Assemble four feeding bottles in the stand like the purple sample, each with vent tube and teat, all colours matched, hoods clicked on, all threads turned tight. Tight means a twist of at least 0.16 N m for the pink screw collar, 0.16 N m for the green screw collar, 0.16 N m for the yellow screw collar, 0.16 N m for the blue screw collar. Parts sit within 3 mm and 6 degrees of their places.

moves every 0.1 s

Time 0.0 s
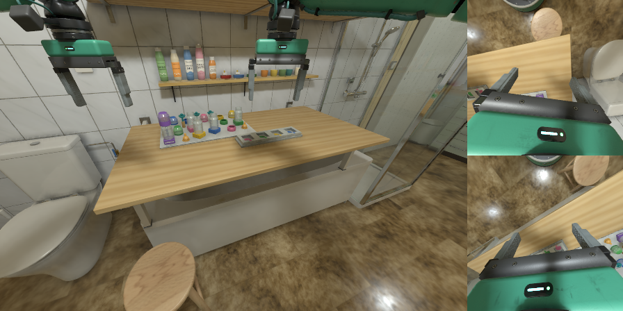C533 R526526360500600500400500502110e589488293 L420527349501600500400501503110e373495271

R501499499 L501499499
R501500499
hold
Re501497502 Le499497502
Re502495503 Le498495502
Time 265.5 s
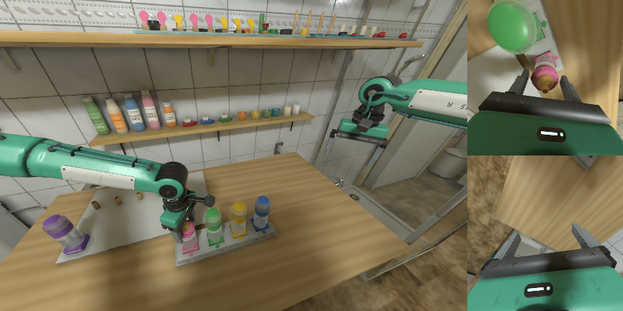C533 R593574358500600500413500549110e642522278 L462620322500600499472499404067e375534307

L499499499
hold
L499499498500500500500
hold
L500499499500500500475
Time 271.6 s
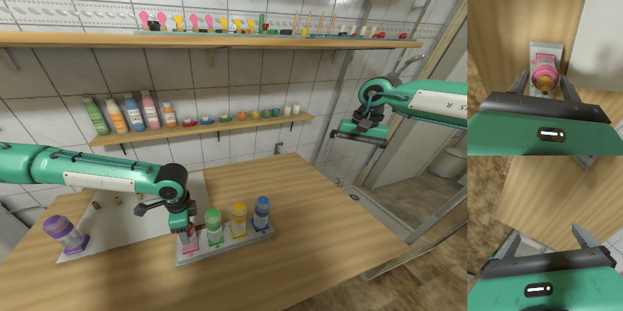C533 R593574358500600500413500549110e642522278 L462621322500600499478501598066e373541307

hold
L500499499500501500475
hold
hold
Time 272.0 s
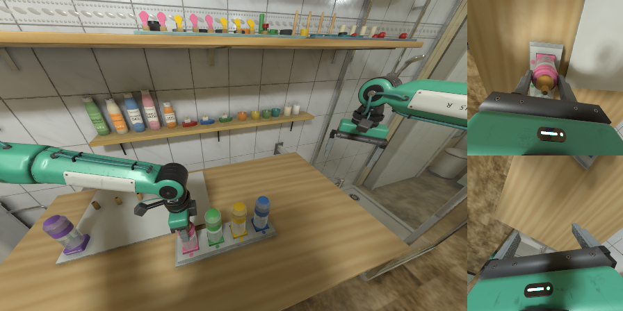C533 R593574358500600500413500549110e642522278 L462621322500600499479501598053e373541307

hold
L499499499500511500500e501497500
L499499499500532500500
L500500498500546500500
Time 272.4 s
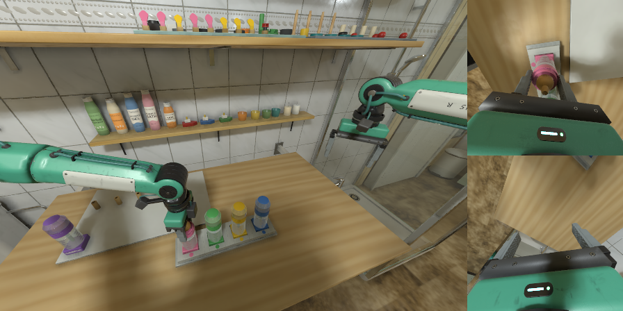C533 R593574358500600500413500549110e642522278 L462621322500600499511501599053e373540307

L499500499500549500500e500502501
L499500499500550500500
L499500499500551500500
L499500499500550500500e500503501
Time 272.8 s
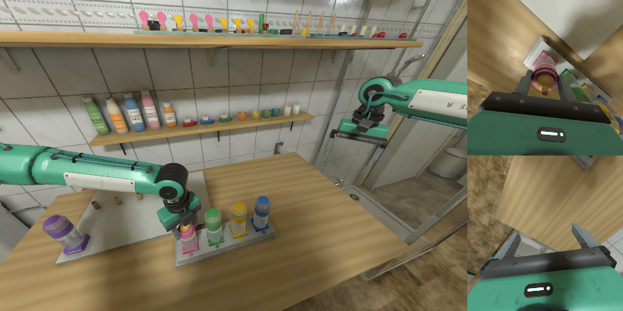C533 R593574358500600500413500549110e642522278 L462621322500600499578500563053e373542307

L499500499500550500500
L499500498500550500500
L499500498500550500500e499502500
L499500499500548500500
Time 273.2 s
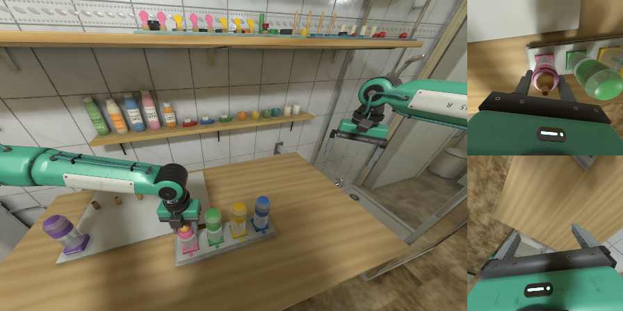C533 R593574358500600500413500549110e642522277 L462621322501600500600499492053e372542307

L499500499499543500500
L499500499499538500500e501501501
L499499498500533500500
L499499498500527500500
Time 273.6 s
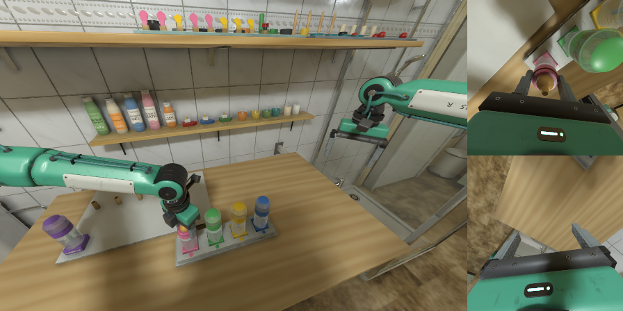C533 R593574358500600500413500549110e641522277 L462621322501600500581499442053e372543307

L499499499499522501500
L500499499500517501500
L500500499500509500500
hold
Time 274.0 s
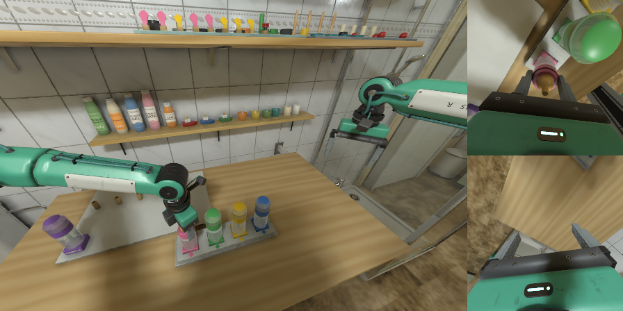C533 R593574358500600500413500549110e642522278 L462621322500600499570499429052e372543308

hold
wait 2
L499499499500508500500
L499499499500513500500
L500499499500510500500
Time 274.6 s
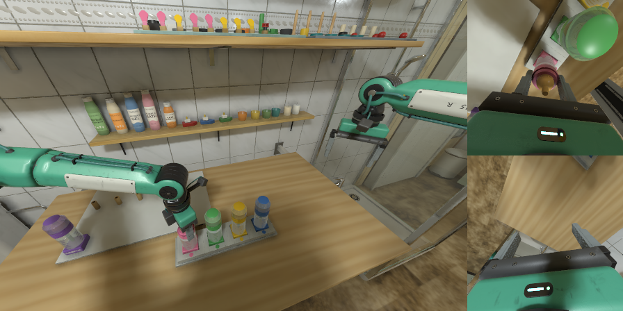C533 R593574358500600500413500549110e642522278 L462621322500600499563499422052e372544307

hold
hold
L500500499501503500516
hold
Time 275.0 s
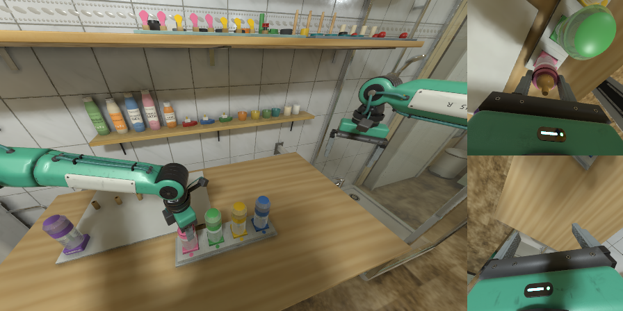C533 R593574358500600500413500549110e642522278 L462621322500600499562499422062e373544308

hold
L499499499
L499498499
L499490499
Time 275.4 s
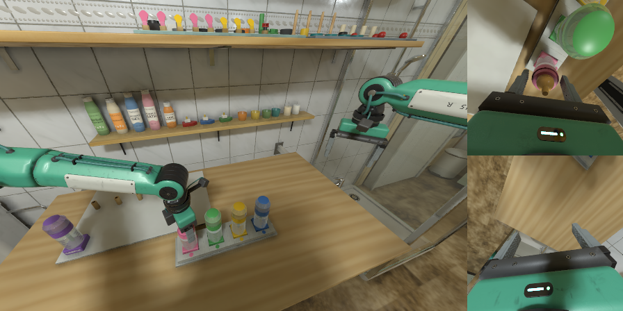C533 R593574358500600500413500549110e642522278 L462621322500600500560500420067e372544308

L499481499e498488496
L500471499500498500500e499484495
L499464500500495500500e497484493
L493461507500490500500e493484489
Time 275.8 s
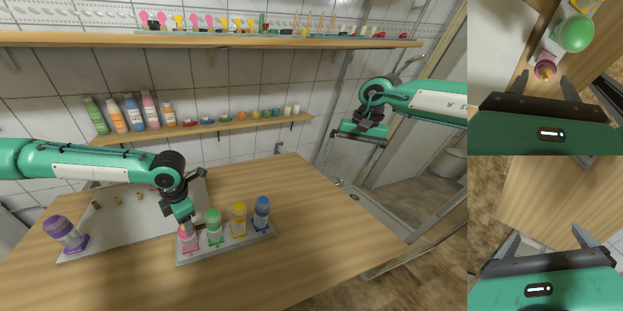C533 R593574358500600500413500549110e642522278 L461609322500600500563500423067e371538305

L486464515500485499500e489487485
L477478524499482500500e487496486
L470494532499482500504e489504489
L469506534500482500500
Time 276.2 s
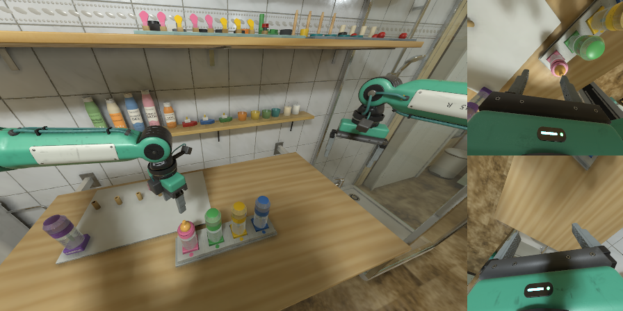C533 R593574358500600500413500549110e642522278 L454599331501600499579499438067e366535299

L469513533501482501500
L470516533501483501500
L471516533500483500500
L471517532500482500500e497509500
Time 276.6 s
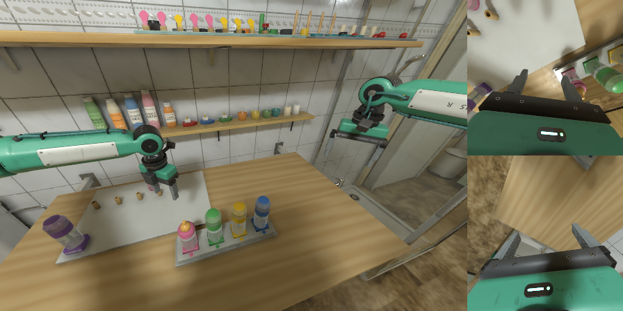C533 R593574358500600500413500549110e642522278 L439606348501600499594499465071e362540296

L470517532501483500500e499506501
L470516532501483501500
L471516533501482501500
L471517533501482500500
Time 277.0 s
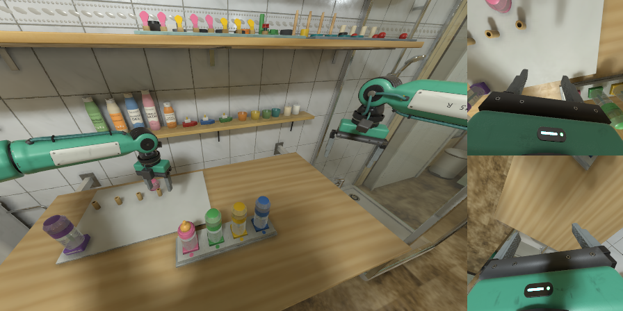C533 R593574358500600500413500549110e642522278 L426614363501600499600499492071e362544297

L471517532501483500500
L471516532501483501500e508508511
L471515533501483501500e511505513
L472515533501482500500
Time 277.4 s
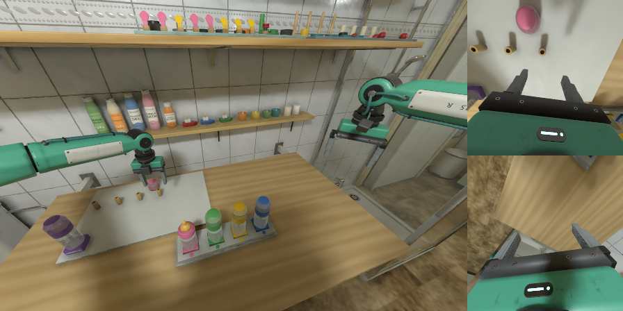C533 R593574358500600500413500549110e642522277 L413622378501600499598499519071e365547300

L472516532501483500500
L474515530501484500500
L477512526501486500500
L482509521501489501500
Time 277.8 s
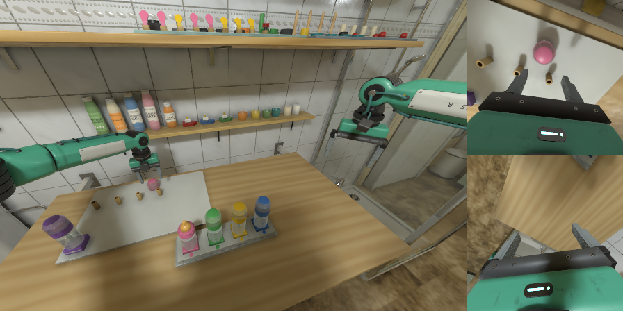C534 R593574358500600500413500549110e642522277 L401628392502600499590499543071e369552306

L487507516501492501500
L492504510501494500500
L495502505500496500500
L498500502
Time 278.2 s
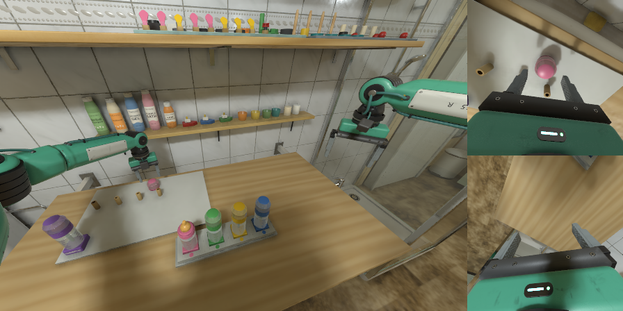C534 R593574358500600500413500549110e642522277 L397631397501600500586499552071e372555309

hold
hold
hold
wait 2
L501510499e505504504
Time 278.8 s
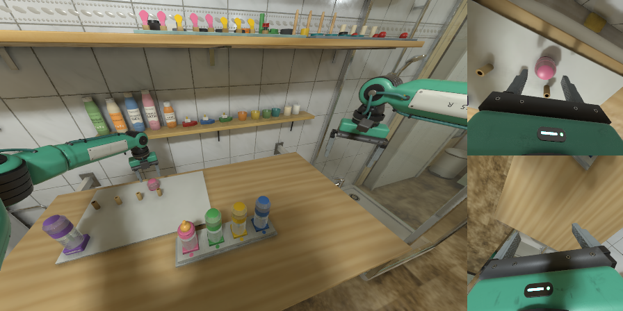C534 R593574358500600500413500549110e642522277 L397631398501600500586499551071e373555309

L501521499e506509505
L501525499e506512505
L501523499e506510504
L501516499
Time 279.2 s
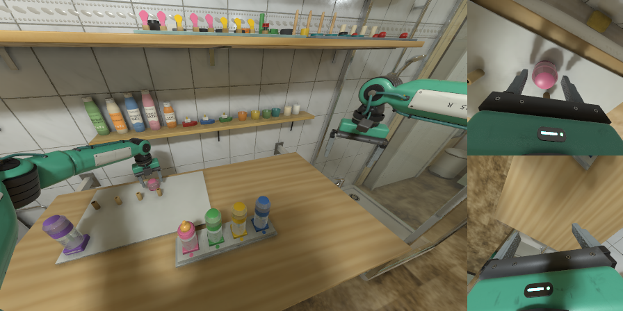C534 R593574358500600500413500549110e642522277 L397642398501600500586499552071e374559311

L501509498
L500504499
hold
hold
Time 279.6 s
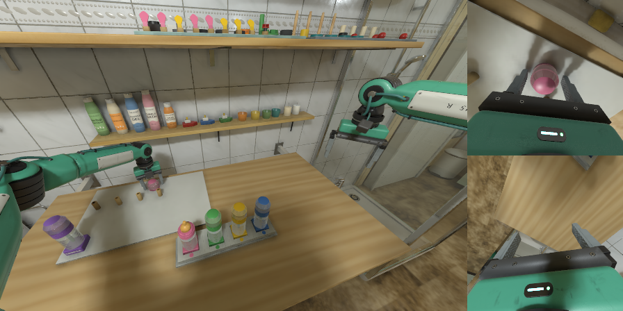C534 R593575358500600500413500549110e642522277 L397645398501600500586499552071e375561311

L500498498501500500471
hold
L500499499
hold
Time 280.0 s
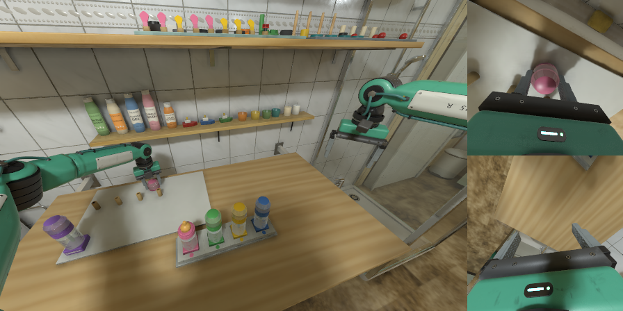C533 R593575358500600500413500549110e642522277 L397645398501600501586499552053e374561311

L501498499
L501490498
L501480497
L506471491
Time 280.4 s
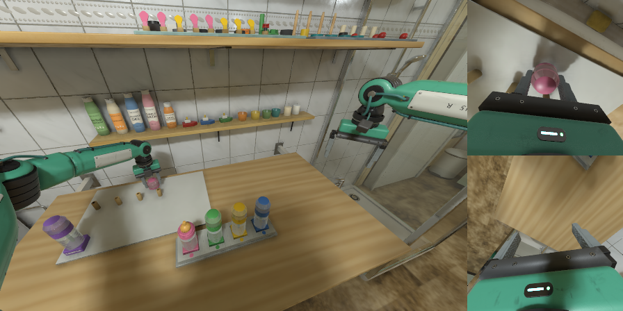C534 R593575358500600500413500549110e642522277 L397642397501600500586499552053e373559310

L513467483
L521469473e490481490
L529473466499500500500e490481488
L532476462e490486488
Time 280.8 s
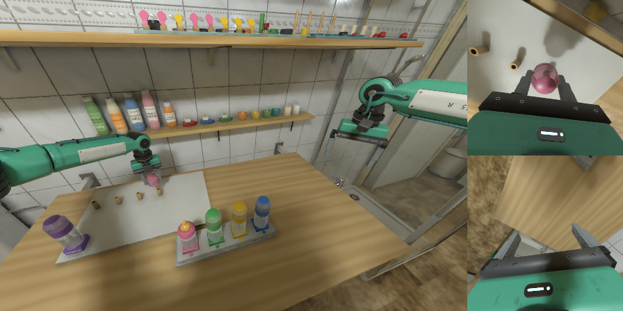C533 R593574358500600500413500549110e642522277 L406627387501600501586499551053e367550304

L533478461e491487488
L533479460e493488490
L533478460e495489492
L533478461e497490494
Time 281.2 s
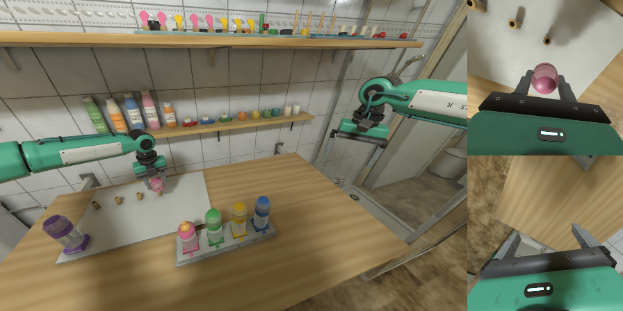C533 R593574358500600500413500549110e642522277 L421618370500600500586499551053e363544298

L534479461e499490496
L534478460e502488498
L534477460e503488499
L533478461e505488501
